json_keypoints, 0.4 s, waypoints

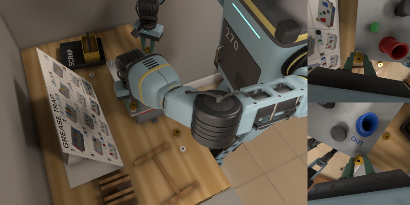R 343 -245 989, -1 0 -100, 80 -60 0, 27. L 467 29 988, 0 0 -100, -100 -4 0, 27. Base. Camera 559 524 1705, -19 -55 -81, -96 26 5
{"right": {"points": [343.2, -244.4, 1108.6, 323.8, -230.5, 988.7, 361.2, -258.9, 988.5]}, "left": {"points": [467.7, 29.0, 1108.5, 443.9, 28.3, 988.5, 490.8, 30.3, 988.4]}, "base": [0.0, 0.0, 0.000]}

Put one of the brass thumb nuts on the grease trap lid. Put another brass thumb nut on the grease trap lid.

{"right": {"points": [342.7, -245.0, 1106.6, 333.4, -225.8, 986.7, 351.3, -263.9, 986.6]}, "left": {"points": [467.2, 28.9, 1106.1, 448.2, 38.2, 986.1, 486.2, 20.1, 986.1]}, "base": [0.1, 0.3, 0.000]}
